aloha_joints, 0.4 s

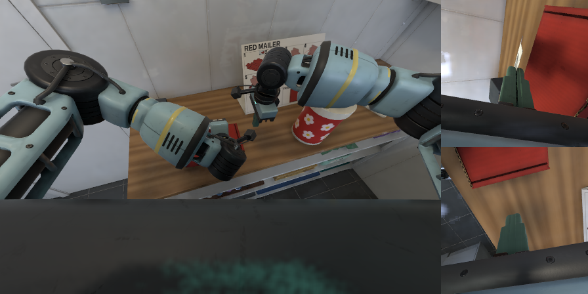R joints 108 31 -91 97 83 -86 -33, 517 -128 152, 8 0 -100, 98 16 8, 0. L joints 113 5 -117 115 29 -102 36, 491 16 156, 87 14 -47, -47 -7 -88, 0. Torso joints 453. Base. Head 0 57. Camera 155 0 554, 54 0 -84, 0 -100 0
[1.967, 0.093, -2.034, 2.000, 0.505, -1.778, 0.633, 0.00, 1.885, 0.536, -1.593, 1.689, 1.450, -1.498, -0.575, 0.00, 0.453, 0.000, 0.000, 0.000, 0.001, 1.001]

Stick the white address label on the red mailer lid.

[1.886, 0.048, -2.067, 2.010, 0.510, -1.812, 0.702, 0.00, 1.852, 0.326, -1.591, 1.499, 1.497, -1.528, -0.566, 0.00, 0.453, 0.000, 0.000, 0.000, 0.001, 1.001]
